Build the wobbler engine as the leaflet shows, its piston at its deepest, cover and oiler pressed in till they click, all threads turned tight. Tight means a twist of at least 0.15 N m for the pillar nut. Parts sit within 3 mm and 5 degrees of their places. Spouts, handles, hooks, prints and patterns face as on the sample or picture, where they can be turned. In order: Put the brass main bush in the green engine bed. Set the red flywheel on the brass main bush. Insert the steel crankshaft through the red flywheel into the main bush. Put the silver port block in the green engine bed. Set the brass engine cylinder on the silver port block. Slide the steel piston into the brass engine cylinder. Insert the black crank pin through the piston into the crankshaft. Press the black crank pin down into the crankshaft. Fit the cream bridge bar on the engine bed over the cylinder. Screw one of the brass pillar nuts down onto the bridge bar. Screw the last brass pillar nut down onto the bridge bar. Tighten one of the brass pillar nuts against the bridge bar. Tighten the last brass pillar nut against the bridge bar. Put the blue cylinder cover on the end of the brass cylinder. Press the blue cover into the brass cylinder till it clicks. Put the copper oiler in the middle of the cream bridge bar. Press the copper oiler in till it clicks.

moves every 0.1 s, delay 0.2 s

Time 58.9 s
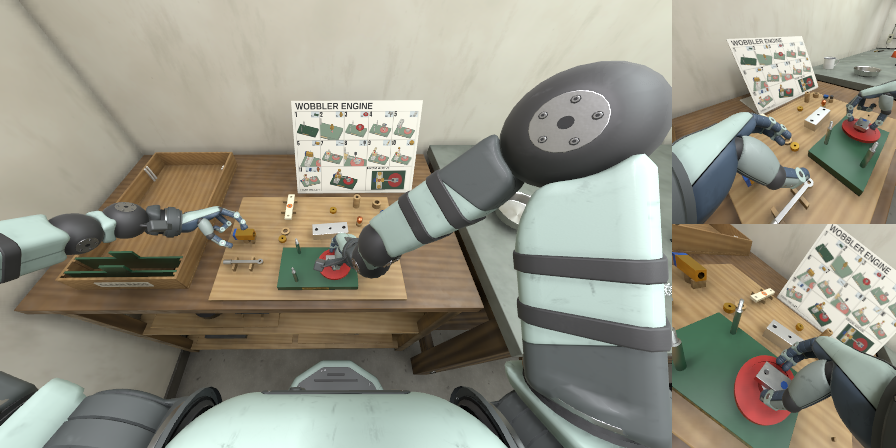C553 R500632321470595498497501600038t513514604i520564605m506564605r492534555e548526291 L438616328567570476467500406044t513489604i520433605m506432605r492467556e384545257 E500553

R503480510501499495500t500492500i500508500m500508500
R498486526501498492500
R493495541501497489500
R491504549501496488500
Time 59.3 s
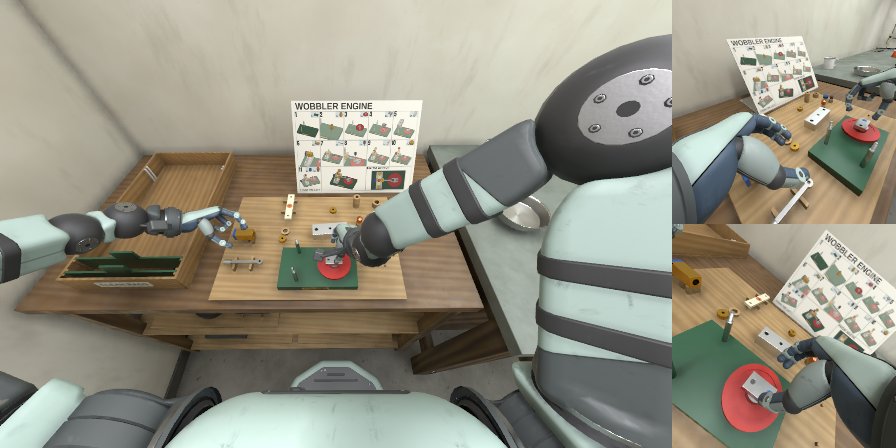C553 R501625325475597499496500600050t513508605i520570605m506570605r492534555e550522287 L438616328567570476467500406044t513489604i520433605m506432605r492467556e384545257 E500553

R491509549501497488500
R492514540501497490500
R494517529502497491500
R497515515
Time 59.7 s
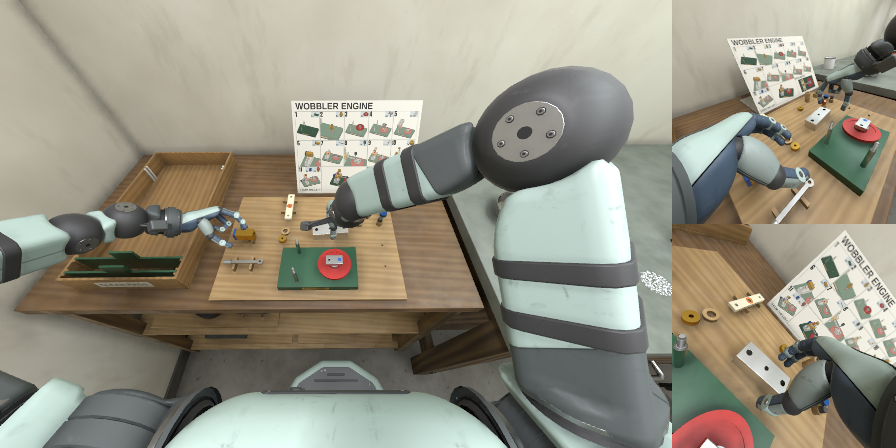C553 R498627345492600499491501600054t513506605i520573605m506573605r492534555e542527290 L438616328567570476467500406044t513489604i520433605m506432605r492467556e384545256 E500553

R499511504501500498500
hold
R502501499
hold
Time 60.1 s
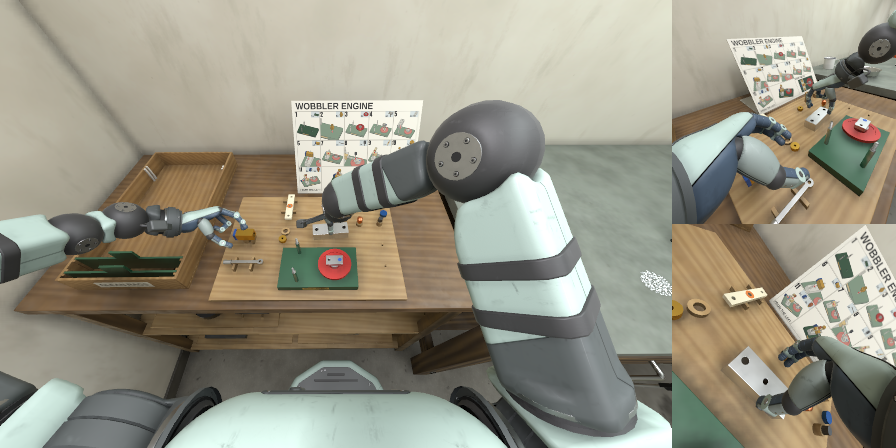C553 R496633352499600500489500599054t513506605i520573605m506573605r492534555e535534294 L438616328567570476467500406044t513489604i520433605m506432605r492467556e384545256 E500553

hold
R501505498
R501510498500499501500t500503500i500498500m500498500
R501514499t500504500i500499500
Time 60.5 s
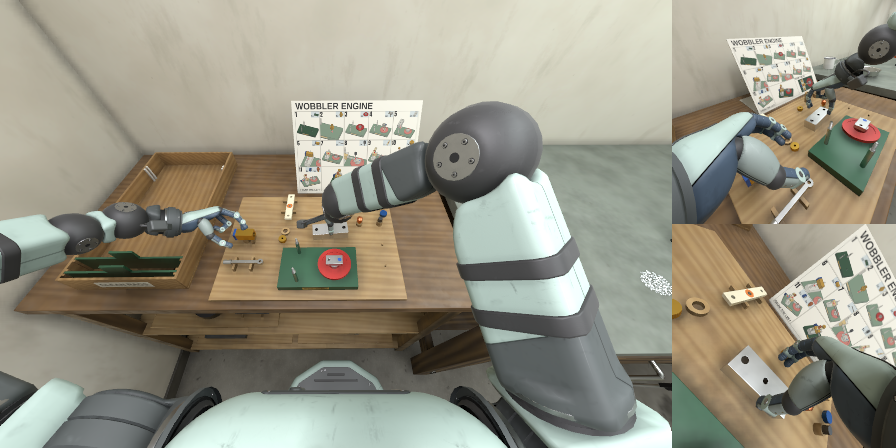C553 R496633352499600500490500599054t513506605i520573605m506573605r492534555e534535294 L438616328567570476467500406044t513489604i520433605m506432605r492467556e384545256 E500553

R501514500t501513499i500494500m499494499r500500499e503514510
R501512499t500501500i500498500m500498500r500500501e505514510
R502507499e505510507
R501503499r500500501e503506504
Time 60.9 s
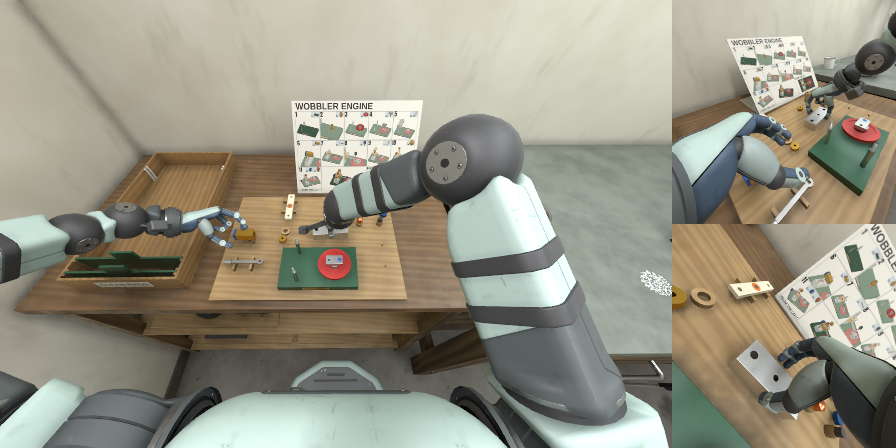C553 R496639352498600500489500599043t513513604i520569605m505569605r492534555e535539297 L438616328567570476467500406044t513489604i520433605m506432605r492467556e384545256 E500553

Rm500501500
hold
Rt500502500i500498500m500498500
R501499499t500505500i500495500m500495500
Rt500505500
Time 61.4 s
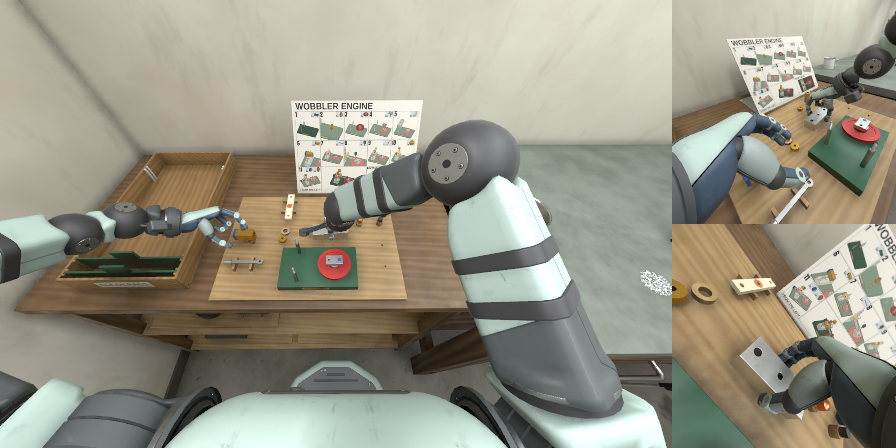C553 R496641352498600500489500599048t513509605i520569605m506570605r492534556e536541299 L438616328567570476467500406044t513489604i520433605m506432605r492467556e384545256 E500553

Rt500505500i500495500m500495500
Rt500504500i500495500m500495500
Rt500499500i500498500m500495500
Rt500509499i500496499m500496499r500500499
Rt501521495i499491498m499492497r500500497
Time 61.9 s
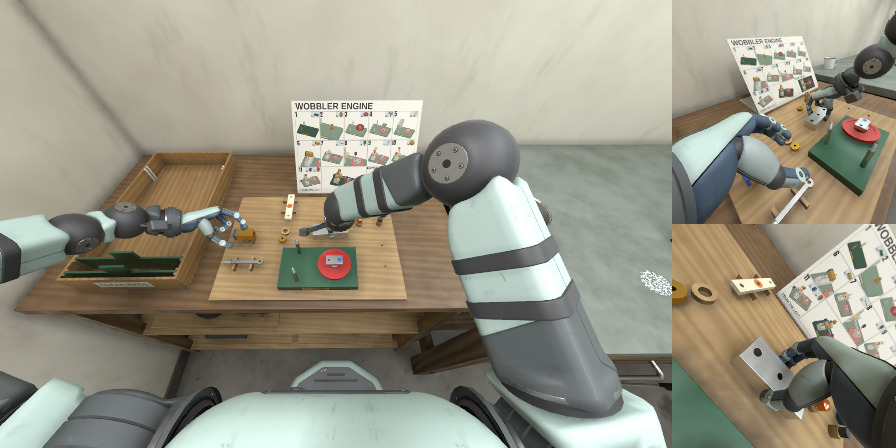C553 R496641352498600500489500599038t513514605i520564606m506564606r492534556e536541299 L438616328567570476467500406044t513489604i520433605m506432605r492467556e384545256 E500553

Rt503530491i499487497m499488495
hold
Rt503529492i498485497m500486496r500500498
Rr500500498
Rt502528491r500500498
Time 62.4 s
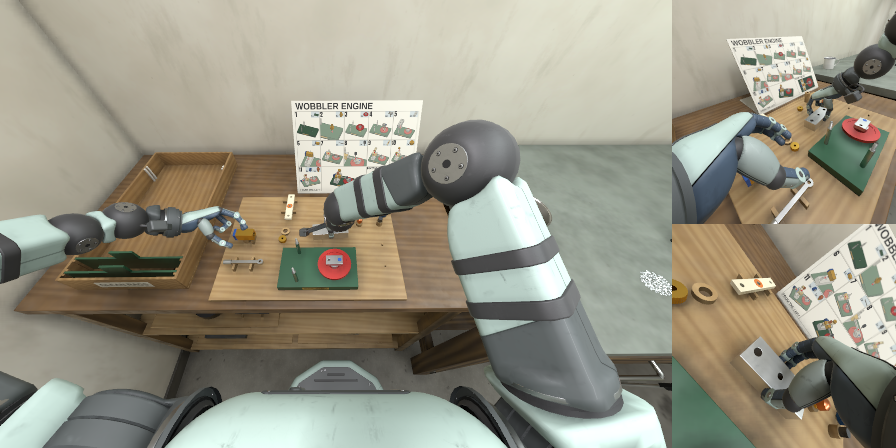C553 R496641352498600500489500599034t513516604i520563605m505563605r492534553e536541299 L438616328567570476467500406044t513489604i520433605m506432605r492467556e384545256 E500553

hold
Rr500500498
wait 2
R501491498500499500500m499486495r500501498
R500482498500496500500
R498468496500492500500
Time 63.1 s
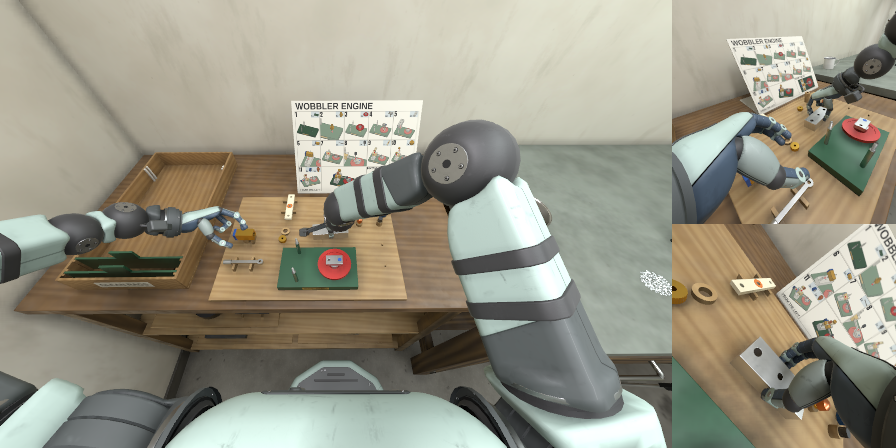C553 R496641352498600500489500599034t513516604i519562605m506562605r492534549e536541299 L438616328567570476467500406044t513489604i520433605m506432605r492467556e384545256 E500553

R497457493500488500500
R495456490500484500500r500501499
R493462487500481500500
R491470485500481501500
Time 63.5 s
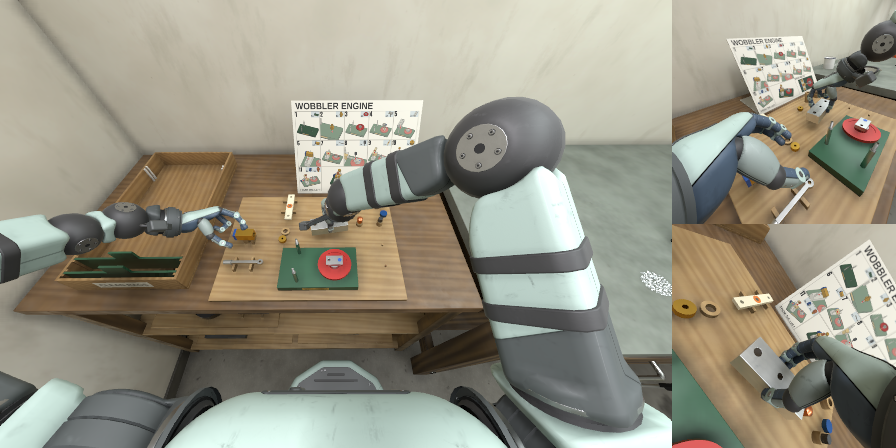C553 R495629350499600500478500598034t513516604i519563605m505563605r492535548e541533294 L438616328567570476467500406044t513489604i520433605m506432605r492467556e384545256 E500553

R491475485500481501500
R490480483500480500500
R490483482500480500500
R489486482499481500500
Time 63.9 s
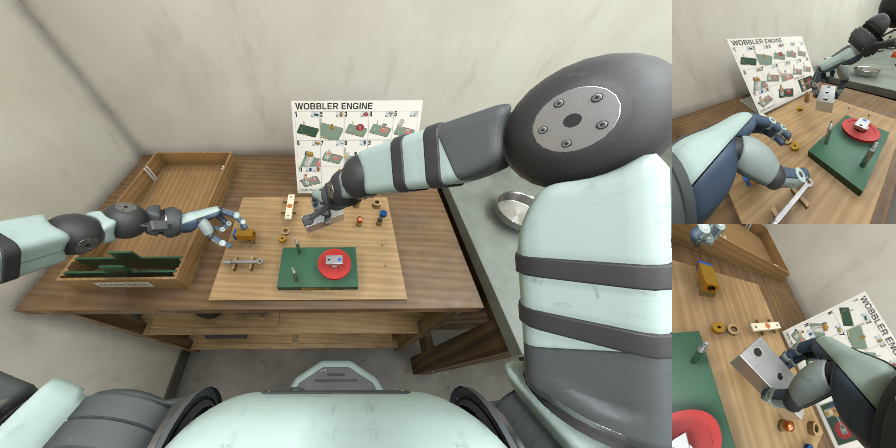C553 R491616344499600499452500588034t513516604i519563605m505563605r492536547e548524289 L438616328567570476467500406044t513489604i520433605m506432605r492467556e384545256 E500553

R489488482499481500500
R489491482500481501500
R490493482500480501500
R490495482500480500500
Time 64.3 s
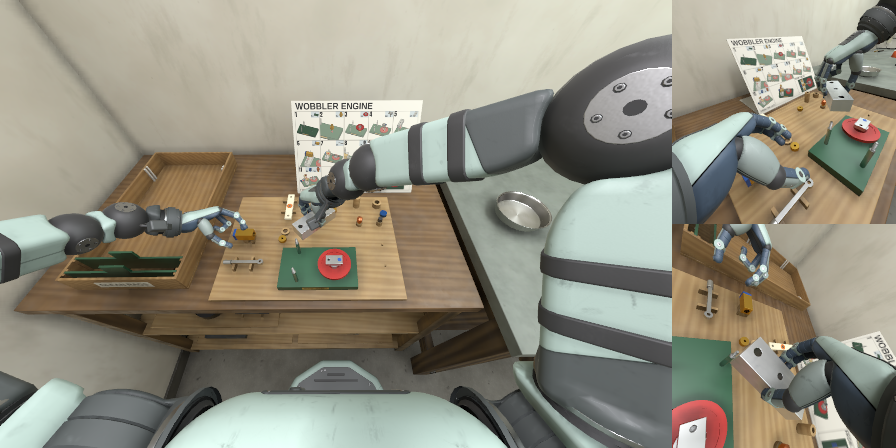C553 R487611338500600499431501572034t513516604i519563605m505563605r492536547e551522287 L438616328567570476467500406044t513489604i520433605m506432605r492467556e384545256 E500553

R489497482500480500500
R489499482500481501500
R490500483500481501500
R491502484500481500500
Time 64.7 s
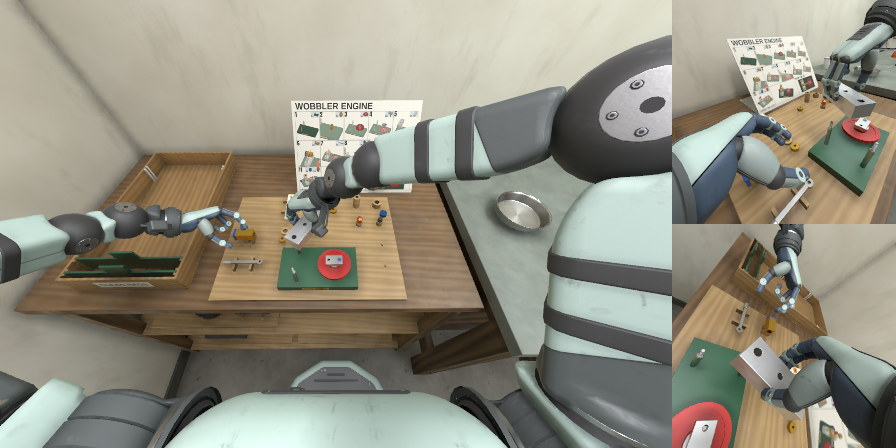C553 R481609330500600499411501546034t513516604i519563605m505563605r492536547e552522287 L438616328567570476467500406044t513489604i520433605m506432605r492467556e384545256 E500553

R491504484500481500500
R492507486499480500500
R494510488499481500500
R497511493500487500500
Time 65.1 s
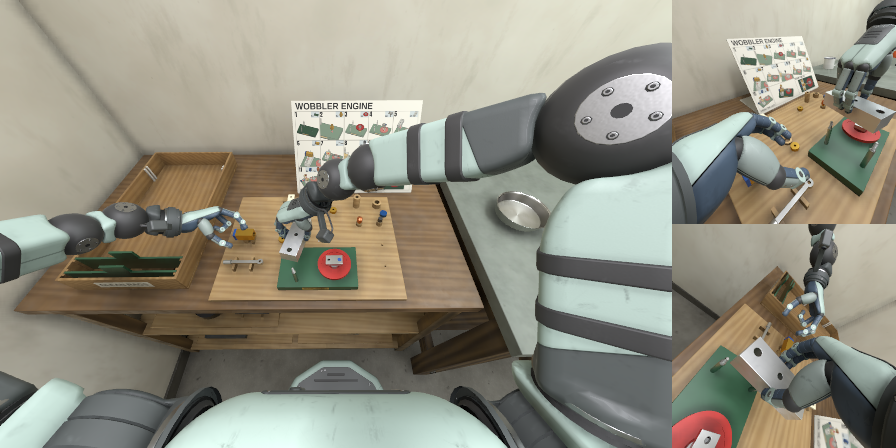C553 R477610324500600499403500522034t513516604i519563605m505563605r492536547e551524289 L438616328567570476467500406044t513489604i520433605m506432605r492467556e384545256 E500553

R499511495500492500500
R500506497
hold
hold
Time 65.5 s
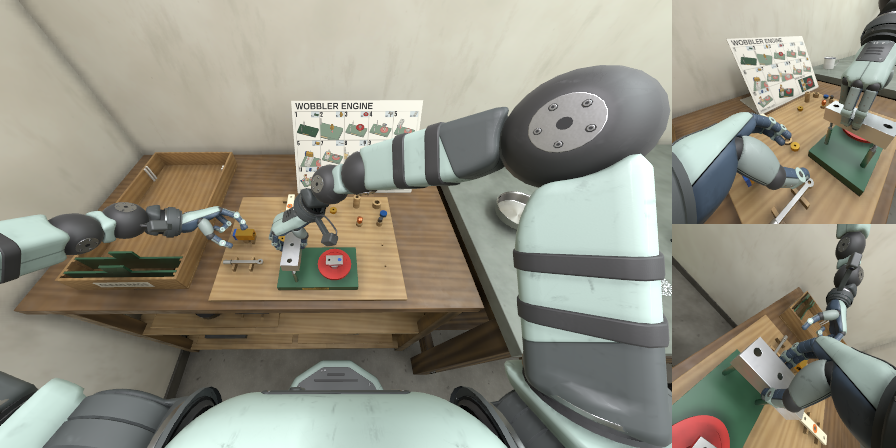C553 R475615320501600498400501498034t513516604i519563605m505563605r492536547e548528292 L438616328567570476467500406044t513489604i520433605m506432605r492467556e384545256 E500553

R502503500500500501500
R502509500e502510508
R501512500
R501512499
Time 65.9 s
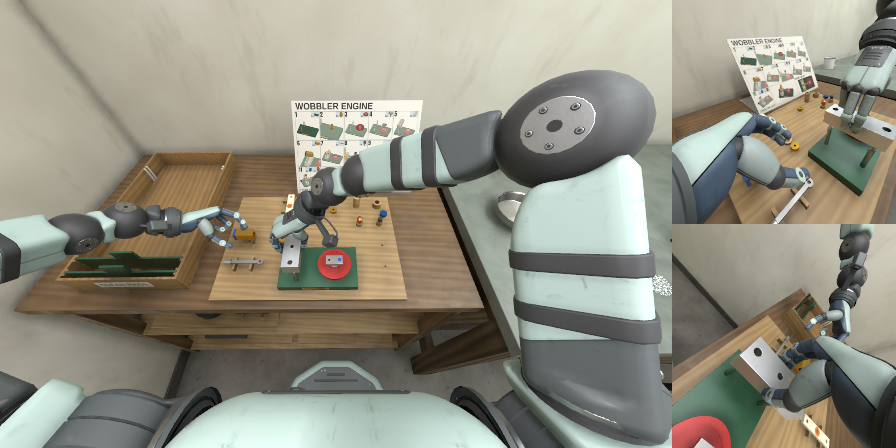C553 R475617320501600498400501497034t513516604i519563605m505563605r492536547e548529293 L438616328567570476467500406044t513489604i520433605m506432605r492467556e384545256 E500553

R501509498t501528491i499485496
R501506498
hold
hold
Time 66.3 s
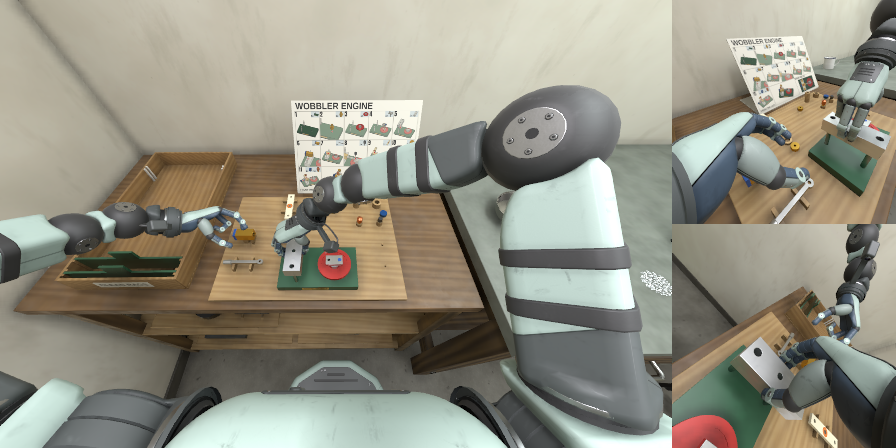C553 R475622320500600498400500497034t512516604i519563605m505563605r492536547e548532295 L438616328567570476467500406044t513489604i520433605m506432605r492467556e384545256 E500553

hold
R501503499
R501507499
R501513499
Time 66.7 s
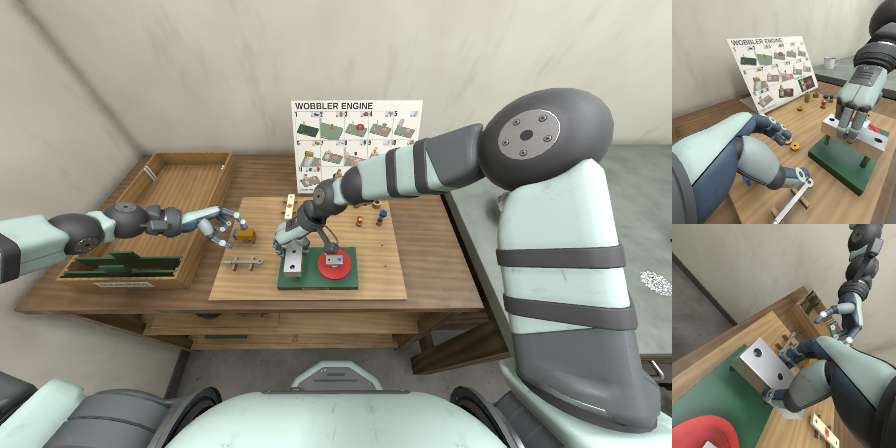C553 R475623320500600498400500497034t512516604i519562605m505563605r492536547e548532296 L438616328567570476467500406044t513489604i520433605m506432605r492467556e384545256 E500553

R501517499500501500500
R501519499
R501518499501501500500
R501513498
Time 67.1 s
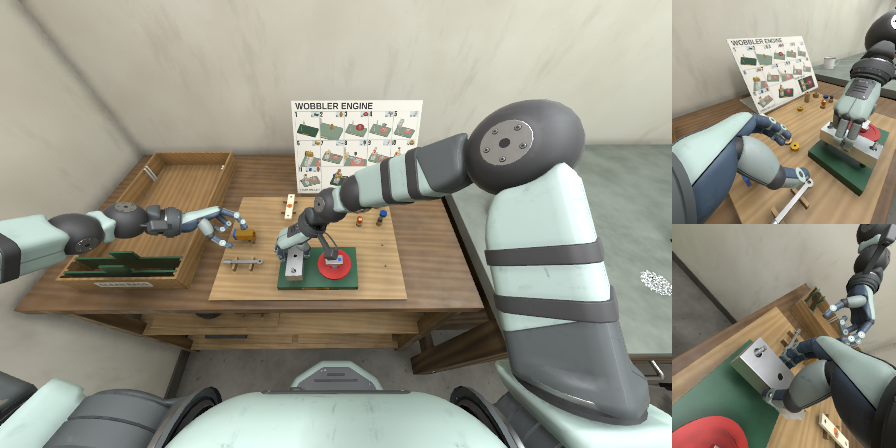C553 R475630320500600498400500498034t511516604i519562605m505562605r492536547e546536298 L438616328567570476467500406044t513489604i520433605m506432605r492467556e384545256 E500553

R501508498
R501504499
hold
hold
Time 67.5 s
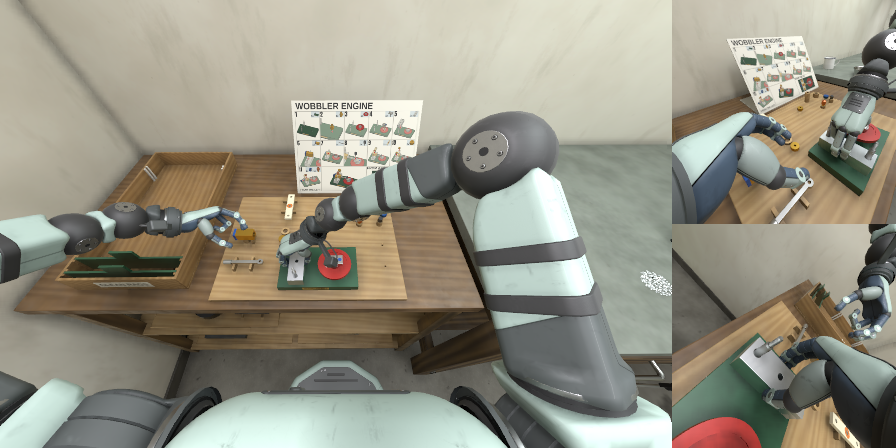C553 R475635320501600498400500498034t511516604i519562605m505562605r492536547e545539300 L438616328567570476467500406044t513489604i520433605m506432605r492467556e384545256 E500553

hold
Rt502522495i499489498m500489497 L498503504500498501500t500498500i500502500m500501500
Rt501508499i500496499m500496499 L496506511501495504500t500495500i499502500m500502500
Rt500499500i500501500m500501500 L493510518502491507500t501486498i499507499m499506499r500500498
R502500499 L491513523502487509500t500498500i500501500m500501500r500499500
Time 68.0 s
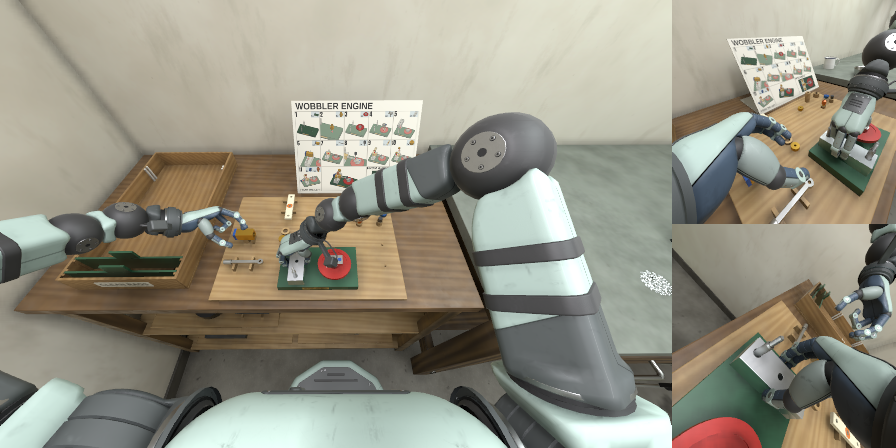C553 R475636320500600499400500498034t511515604i519562605m505562605r492536547e545540300 L438617329567570477468500405043t513489604i520433605m506432605r492467556e384546257 E500553

Ri500501500m500501500 L490514524502486510500t500503500i500499500
R502499499t500499500i500501500 L491514522502485511500r500500501
R501495499t500497500i500503500m500503500 L493516517502486511500
R501489499500501500500t500496500i500503500m500503500 L496517513502487510500
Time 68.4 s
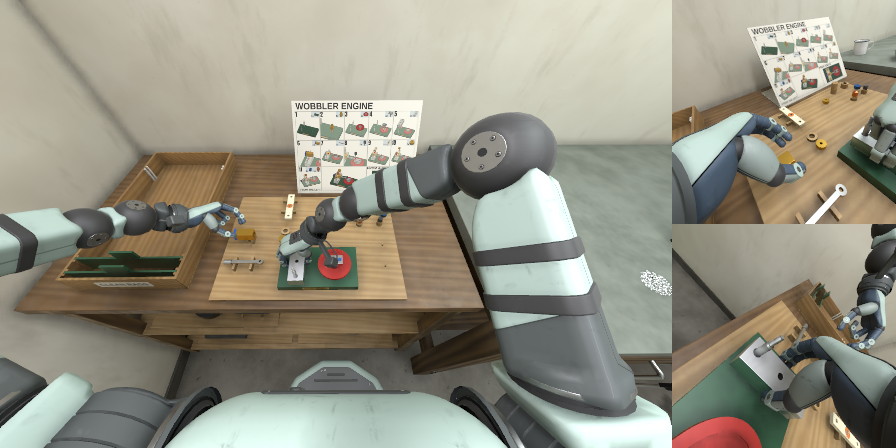C553 R475636320500600499400500498038t512513604i520564605m505564605r492536547e545540300 L433622339561578489484499401035t513483604i520436605m505435605r492466555e387544262 E500553

R502482499499503501500i500504500m500504500r500499503 L498514506501492506500
R504478499497505503500t501499500i500502500m500501500r500498505 L500509501
R510478500494509505500i501500500r500498505 L501504499
R516481501492513506500i500499500r500499505
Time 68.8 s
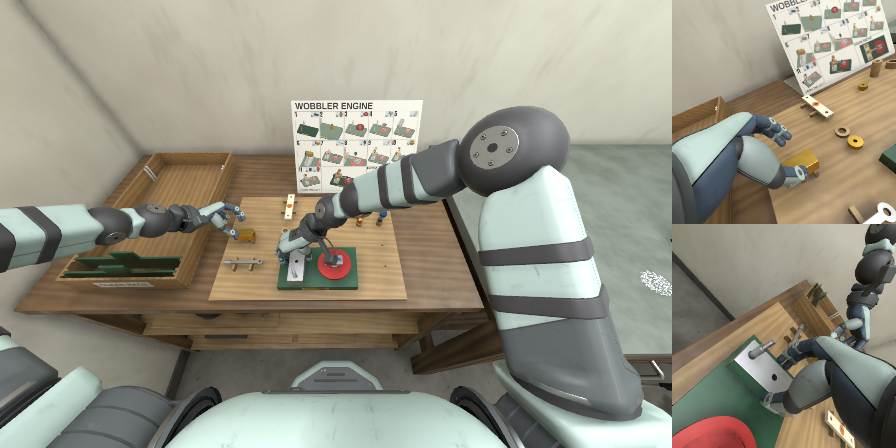C553 R475633320500600498400500500044t512511604i520567605m505567605r492536547e546537298 L431629345552586501501500400039t513487604i520435605m506434605r492466556e390543267 E500553

R520485502492515506500r500500504
R523487503491515506500t500501500
R524489503491515506500
R525490503491515506500
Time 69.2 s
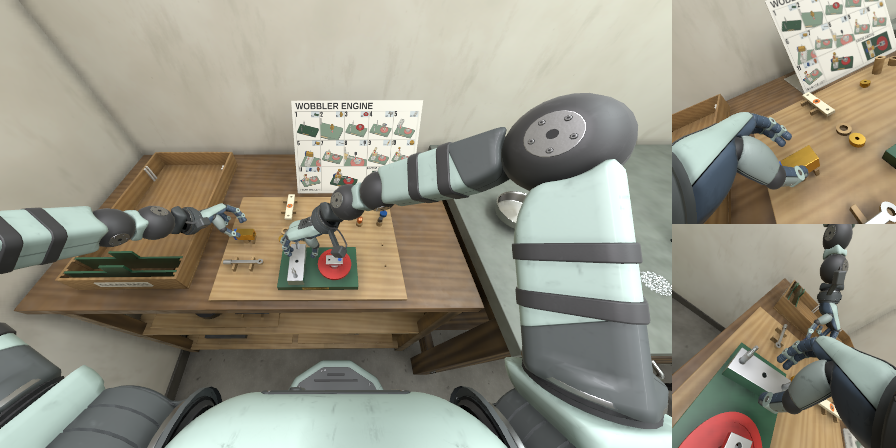C553 R480623321491599489402493518045t512510604i520568605m505568605r492533554e557534297 L431631345551586501502500400039t513487604i520435605m506434605r492466556e390544268 E500553

R527491503491515506500
R528492503491515506500
R529493504491515506500
R530494504491515506500
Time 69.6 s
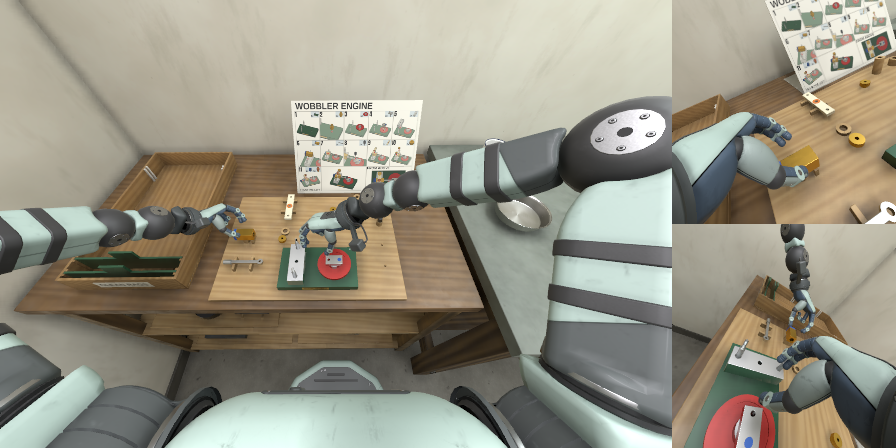C553 R488619322480596480408489538045t512511604i520568605m505568605r492534555e571534295 L430631345551586501502500400039t513487604i520435605m506434605r492466556e390544268 E500553

R531495504491515506500
R531495503491515506500
R532496503492515506500
R533497503492515506500
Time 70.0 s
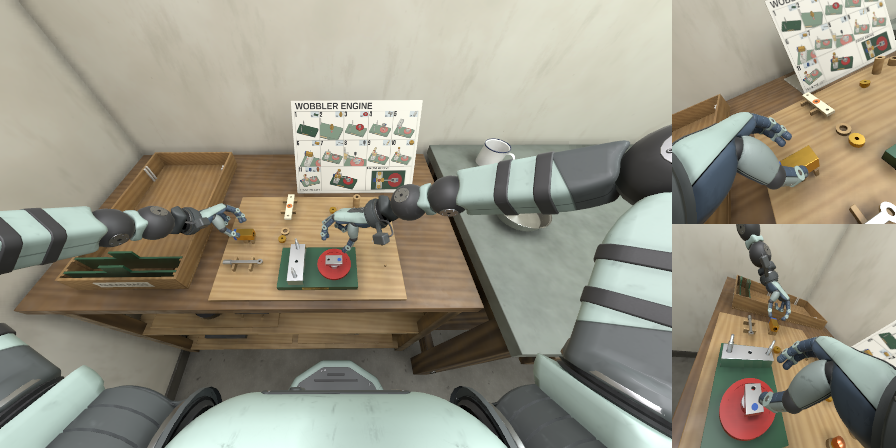C553 R502616324464589473422487561045t512511604i520568605m505568605r492534555e585536290 L430631345551586501502500400039t513487604i520435605m506434605r492466556e390544268 E500553

R534497504491515506500e531512482
R534497504491514506500
R535499503491514506500
R536500504491515506500
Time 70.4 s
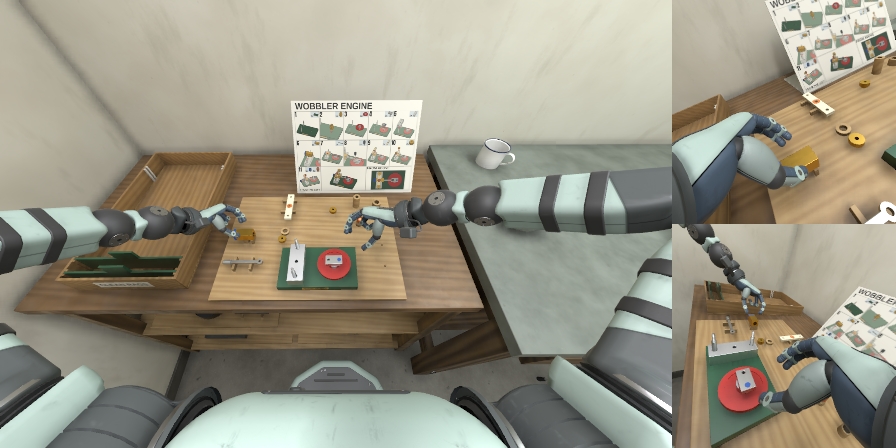C553 R514614326449581471439490579045t512511604i520568605m505568605r492534555e599540283 L430631345551586501502500400039t513487604i520435605m506434605r492466556e389544268 E500553

R534501503492513505500
R530501503494511504500
R521502502496507503500
R511501500498504501500
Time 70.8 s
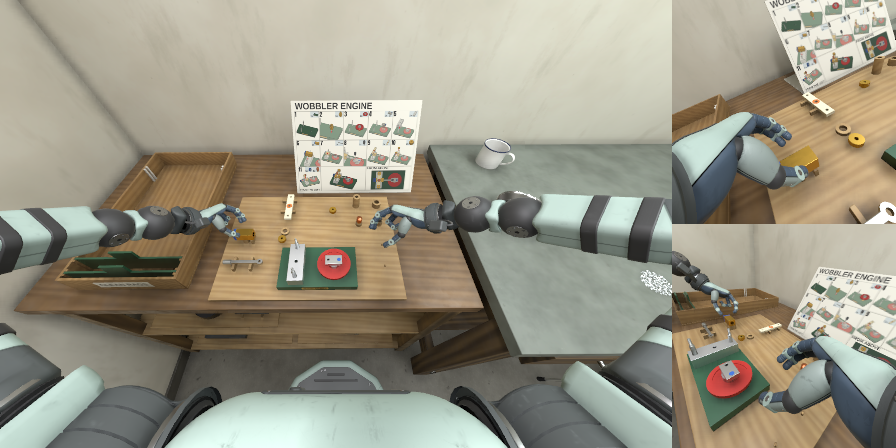C553 R528614328437572473457496590045t512511604i520568605m505568605r492534555e610545274 L430631345551586501502500400039t513487604i520435605m506434605r492466556e389544268 E500553

R504500500
R501499499500500500500
hold
R500499499
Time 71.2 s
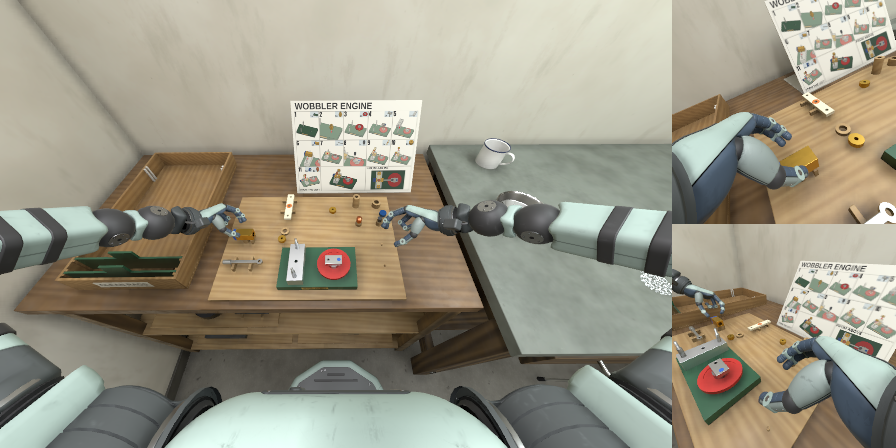C553 R534615329433570475464499593045t512511604i520568605m505568605r492534555e613547270 L430631345551586501502500400039t513487604i520435605m506434605r492466556e389544268 E500553

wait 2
L499499499
R499499499
L499500499
hold
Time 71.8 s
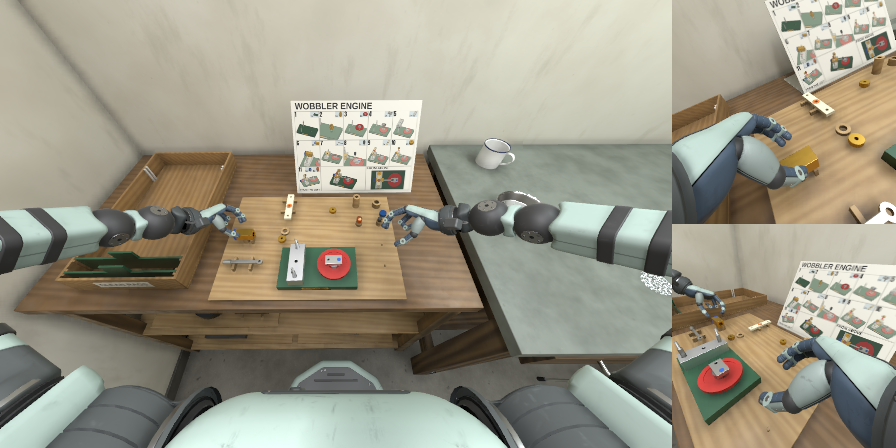C553 R534615329433570475464499593045t512511604i520568605m505568605r492534555e613547270 L430631345551586501502500400039t513487604i520435605m506434605r492466556e389544268 E500553

R500500499
hold
L500502499
L500507499
L500511499t500497500i500503500m500503500
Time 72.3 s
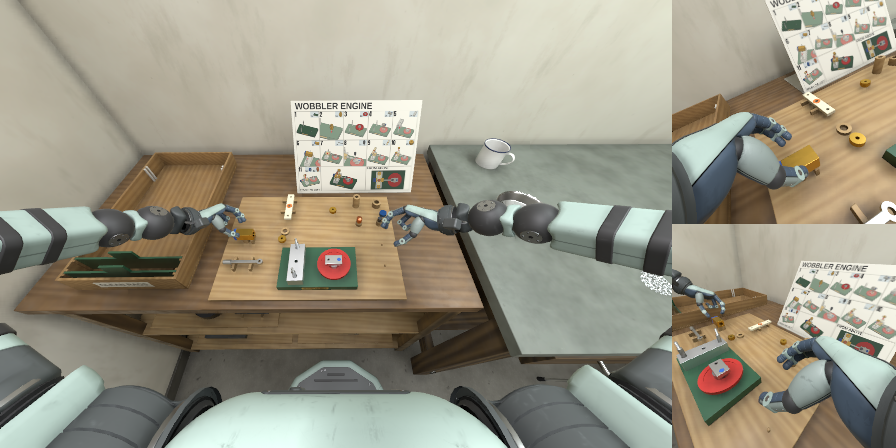C553 R534615329433570475464499593045t512511604i520568605m505568605r492534555e613547270 L430631345551586501502500400039t513487604i520435605m506434605r492466556e389544268 E500553

L500513499t500496500i500501500m500501500
L500512499t500489499i500505500m500504500r500500498
L500509498t500499500i500501500m500502500r499500500
L501505498t500495499i500503499m500503499r500500499
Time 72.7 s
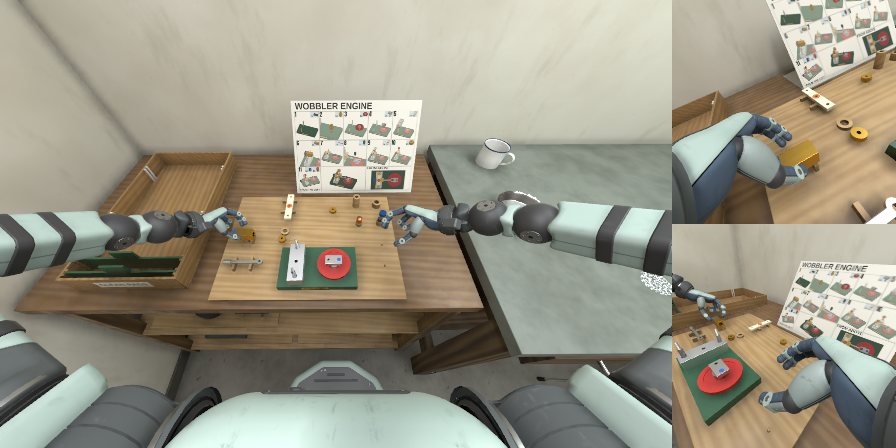C553 R534615329433570475464499593045t512511604i520568605m505568605r492534555e613547270 L430635345551586501502500400036t513485604i520436605m506436605r492466556e389547270 E500553

Lt500504500i500499500m500500501r500500501
hold
Lt500501501i500500501m500500501
Lt500497501i500504501m500505500
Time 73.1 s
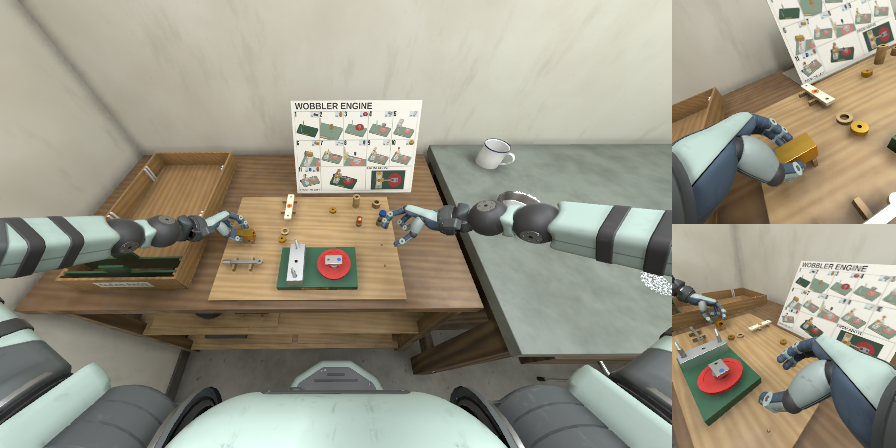C553 R534615329433570475464499593045t512511604i520568605m505568605r492534555e613547270 L430638345551586501501500400028t513480604i520439605m506439604r491466555e389548271 E500553

Li500505500m500506499
Lt500495500i500506500m500506500
Lt500495500i500507500m500506500
Lt500499500i500506500m500501500
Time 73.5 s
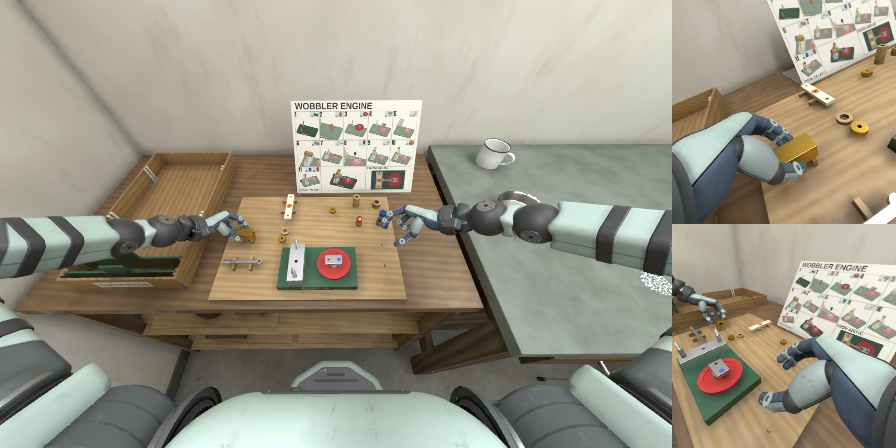C553 R534615329433570475464499593045t512511604i520568605m505568605r492534555e613547270 L430638345551586501501500400026t513480605i520441606m506442605r492466555e389548271 E500553

Lt500495499i500503499m500502499
Lt501486496i499505498m499505497r500500498
Lt502478493i499509497m499509496
Lt502478492i499510496m499510496r500500497
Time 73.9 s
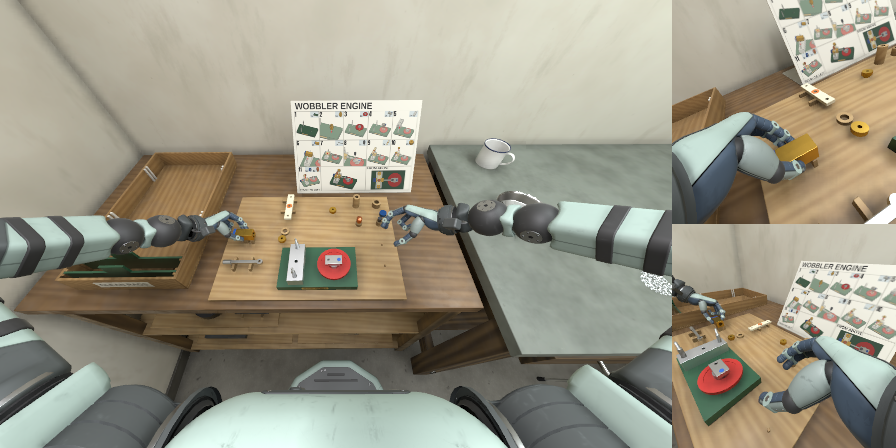C553 R534615329433570475464499593045t512511604i520568605m505568605r492534555e613547270 L430638345551586501501500400022t513480605i520445606m506444606r492466555e389548271 E500553

Lt502478492i499512496m500511496
Lr500500498
Lr500500498
Lr500500498
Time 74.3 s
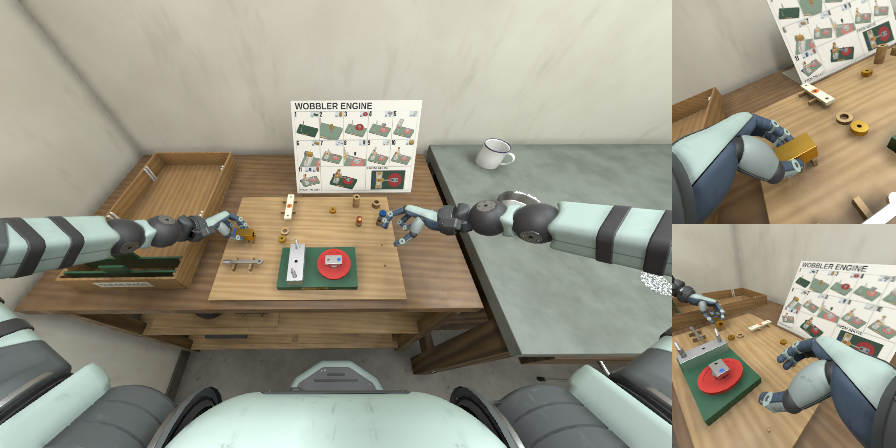C553 R534615329433570475464499593045t512511604i520568605m505568605r492534555e613547270 L430638345551586501501500400019t513477604i521445605m505445605r492466552e389548271 E500553

L500499499
Lt502479493r500500498
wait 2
L500494499r500499498
L500488499
L502480503
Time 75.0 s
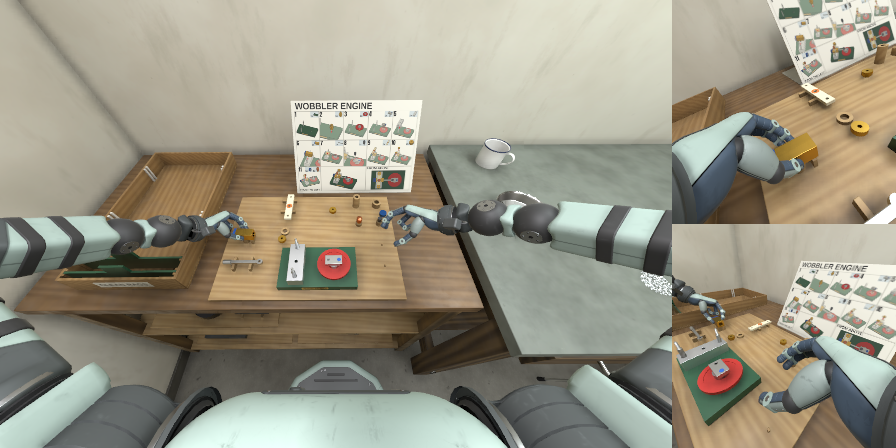C553 R534615329433570475464499593045t512511604i520568605m505568605r492534555e613547270 L430638345551586501501500400019t513477604i521445605m506445605r492466549e389549271 E500553

L504474508
L512467512t503478493r500499499
L521464512500499500500
L529463504
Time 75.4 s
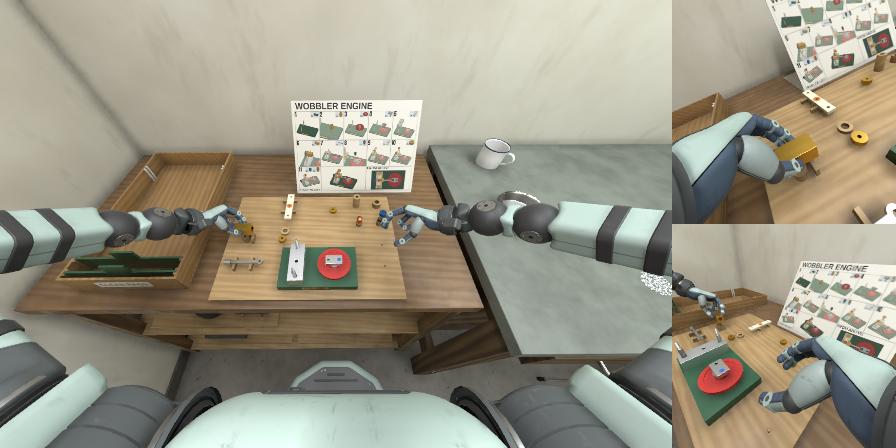C553 R534615329433570475464499593045t512511604i520568605m505568605r492534555e613547270 L431631347551586501501500400019t513477604i521446605m506445605r492465547e390544270 E500553

L535464495e512479495
L537467486500500499500e511480493
L538471481e513479493
L538478477500499500500e514480494
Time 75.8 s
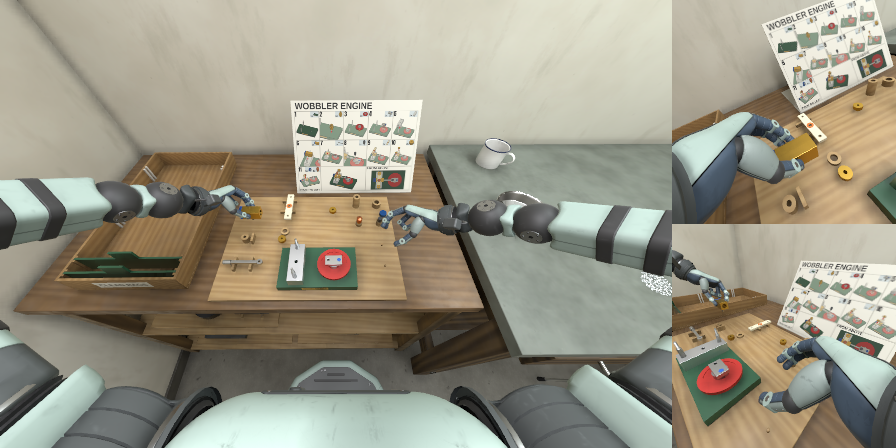C553 R534615329433570475464499593045t512511604i520568605m505568605r492534555e613547270 L442617349551586501502500400019t513477605i521446605m506445605r492464546e396535268 E500553

L538485473e515482495
L537493469
L535503466500500499500
L528516465
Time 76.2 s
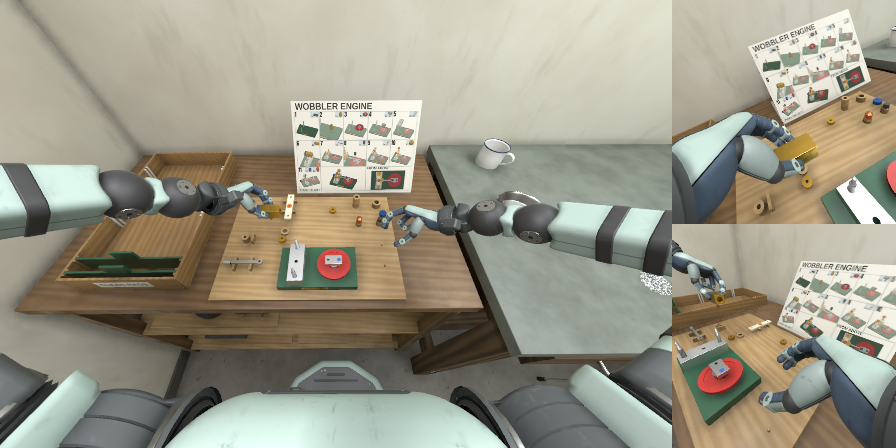C553 R534615329433570475464499593045t512511604i520568605m505568605r492534555e613547270 L459608341552585502503500400019t513477605i521446605m506445605r492464546e401526265 E500553

L520526467
L512531473499500500500
L507531479
L503523487
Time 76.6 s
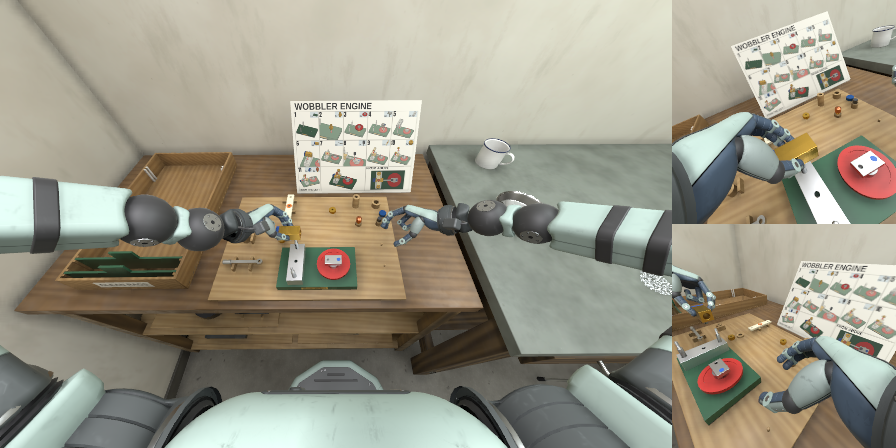C553 R534615329433570475464499593045t512511604i520568605m505568605r492534555e613547270 L471614327553585502504500400019t513477605i521446605m506445605r492464546e406524269 E500553

L500514494
L499506497t504478492i497511496
hold
hold
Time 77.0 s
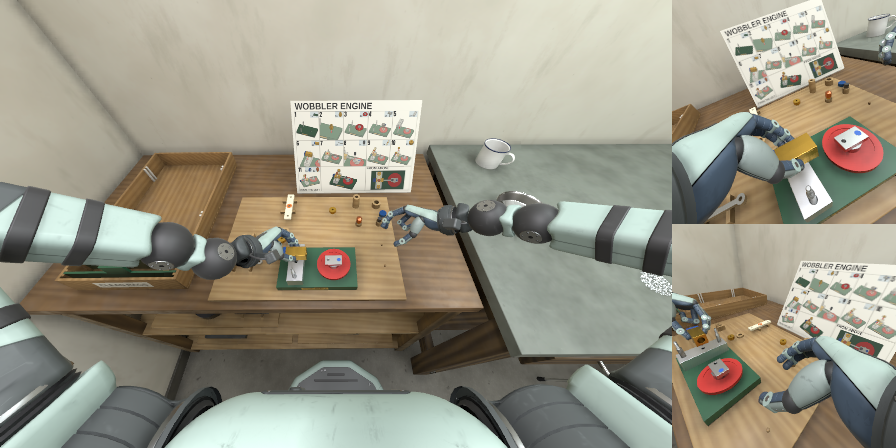C553 R534615329433570475464499593045t512511604i520568605m505568605r492534555e613547270 L473624321553585501504499400019t513477605i521446605m506445605r492464546e406530276 E500553

hold
L499501500502501502500
L499503500503502505500
L500502499502502504500
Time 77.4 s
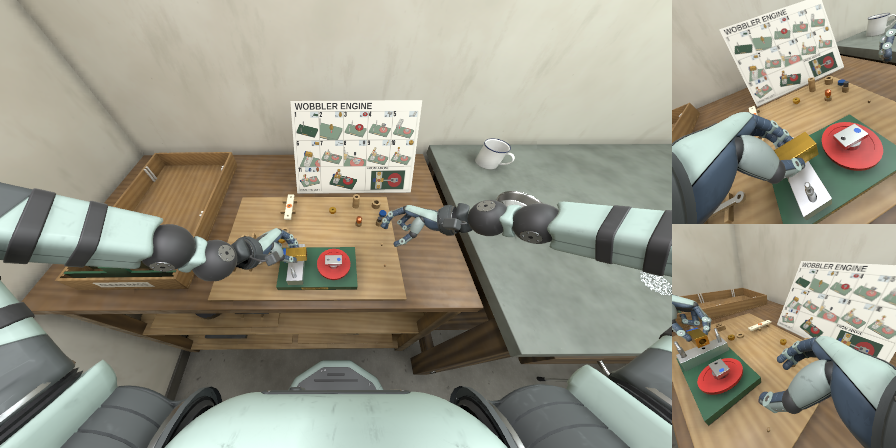C553 R534615329433570475464499593045t512511604i520568605m505568605r492534555e613547270 L473625321553585501504499400019t515477604i519445605m506445605r492464546e406531276 E500553

hold
Lt501478492
hold
hold
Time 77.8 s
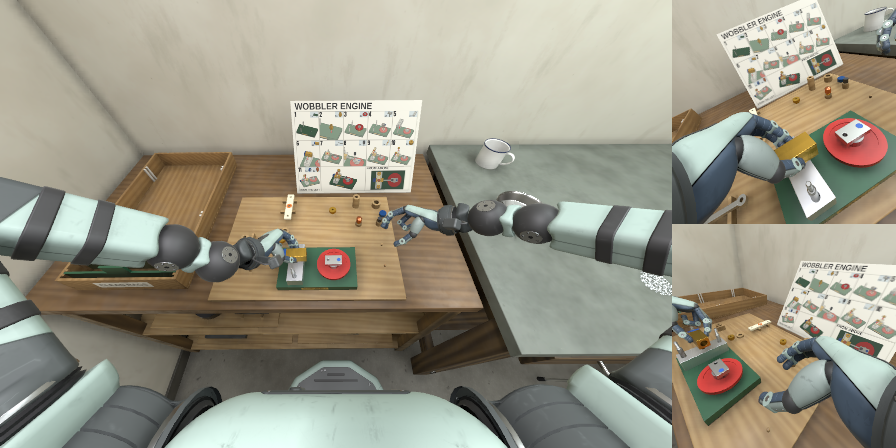C553 R534615329433570475464499593045t512511604i520568605m505568605r492534555e613547270 L473626321548587502502502400019t515477604i519445605m506445605r492464546e407530278 E500553

hold
L499499499
Lt500479493
L499499499
L499499499
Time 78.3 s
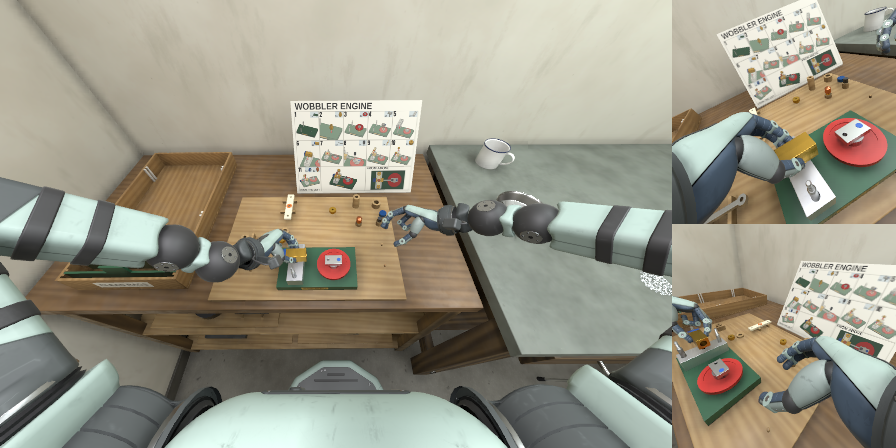C553 R534615329433570475464499593045t512511604i520568605m505568605r492534555e613547270 L473626321548587502502502400019t514477604i519445605m506445605r492464546e407530278 E500553

hold
hold
L500501499
L500503498
L499504498500500501500
